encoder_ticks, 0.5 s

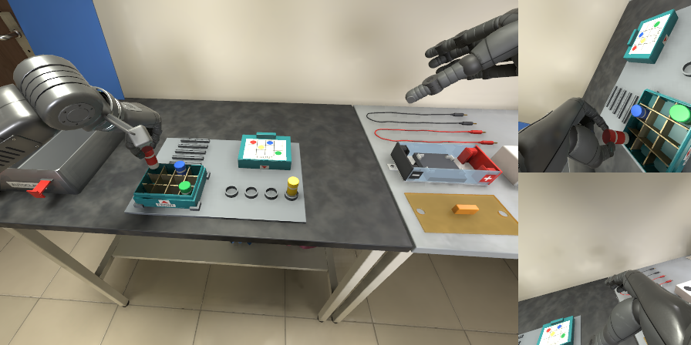R joints 114 68 -60 127 -111 82 -72, 498 -227 312, 50 55 -67, 81 -58 13, 96, tips 15 -12 123, 21 106 124, 4 106 125, -13 107 122, -28 104 102. L joints 93 54 -65 108 59 -81 21, 580 254 110, 14 27 -95, -91 41 -2, 10, tips 15 -29 124, 15 -64 125, 7 -45 63, -10 -42 56, -22 -42 50. Torso joints 158. Camera 183 0 437, 70 0 -71, 0 -100 0
3345,2819,1369,3497,784,2987,1223,96,15,-12,123,21,106,124,4,106,125,-13,107,122,-28,104,102,3105,2660,1307,3280,2721,1130,2290,10,15,-29,124,15,-64,125,7,-45,63,-10,-42,56,-22,-42,50,158

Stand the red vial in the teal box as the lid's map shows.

3343,2819,1368,3497,783,2985,1224,96,15,-12,123,21,106,124,4,106,125,-13,107,122,-28,104,102,3067,2675,1276,3292,2687,1184,2313,0,16,-38,121,17,-55,122,7,-45,62,-10,-42,56,-22,-42,50,159
